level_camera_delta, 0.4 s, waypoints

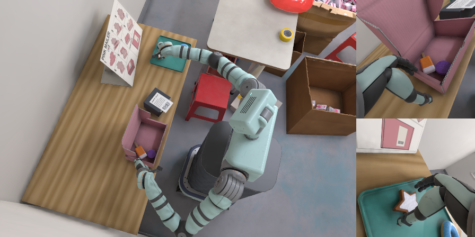R 16 1554 1022, 0 100 0, -23 0 97, 73, tips 13 -4 104, 17 82 105, 4 82 105. L -50 1489 291, 27 95 15, 72 -10 -69, 60, tips 13 -3 104, 18 -76 105, 3 -75 105. Base. Camera 2380, 8 93 35, 100 -8 0

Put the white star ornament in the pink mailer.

R500506500500500500489t500509500i500492500m500492500 L501506500499500498501t500500500i499499500m500500500 B500500500
